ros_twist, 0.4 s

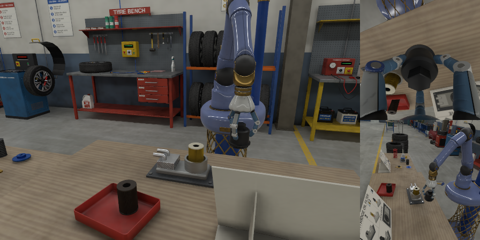R 420 119 161, 0 0 -100, 72 70 0, 63, tips 0 -39 146, 33 19 146, -35 20 146. Camera 1265 181 475, -90 -32 -30, -34 94 -1

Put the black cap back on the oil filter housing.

twist: {linear: {x: 0.114, y: -0.190, z: 0.089}, angular: {x: 0.03, y: 0.00, z: 1.82}}
gripper: {position: 0.047}
thumb: {thumb_x: 0.000, thumb_y: 0.000, thumb_z: 0.000}
index: {index_x: 0.002, index_y: 0.001, index_z: 0.001}
middle: {middle_x: 0.000, middle_y: 0.000, middle_z: 0.000}
